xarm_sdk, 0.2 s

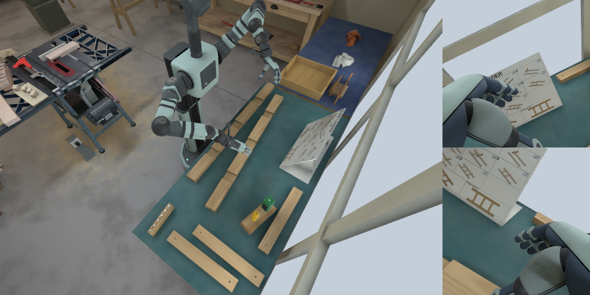R 510 -194 164, -1 45 -89, 100 8 3, 80, tips 13 -7 104, 18 86 105, 3 86 105, -10 87 102. L 474 74 444, 7 -45 -89, -99 -10 -3, 80, tips 13 7 104, 18 -86 105, 3 -86 105, -10 -86 102. Base. Camera 818 -791 1206, -33 42 -84, 81 59 -2
right.set_servo_cartesian([510.2, -193.5, 164.2, 178.4, -26.9, 95.1])
right.set_gripper_position(848)
right.move_thumb(12.6, -7.1, 104.0)
right.move_index(17.8, 85.8, 105.0)
right.move_middle(3.3, 86.0, 105.5)
right.move_ring(-10.5, 86.5, 102.2)
left.set_servo_cartesian([474.2, 74.3, 443.6, -178.1, -27.1, -85.4])
left.set_gripper_position(848)
left.move_thumb(12.6, 7.2, 104.3)
left.move_index(17.7, -85.8, 105.4)
left.move_middle(3.4, -85.8, 105.3)
left.move_ring(-10.5, -86.5, 102.1)
base.move(0.0, 0.0, 0.0)

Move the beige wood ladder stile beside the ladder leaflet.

right.set_servo_cartesian([510.0, -193.7, 110.4, 178.2, -26.9, 95.1])
right.set_gripper_position(849)
right.move_thumb(12.6, -7.2, 104.0)
right.move_index(17.7, 85.9, 105.0)
right.move_middle(3.3, 86.7, 105.3)
right.move_ring(-10.5, 86.9, 102.2)
left.set_servo_cartesian([473.8, 74.9, 390.9, -178.1, -26.7, -85.5])
left.set_gripper_position(847)
left.move_thumb(12.7, 7.3, 104.5)
left.move_index(17.7, -85.7, 105.5)
left.move_middle(3.4, -85.9, 105.2)
left.move_ring(-10.6, -86.1, 102.1)
base.move(-0.1, -0.1, 0.0)
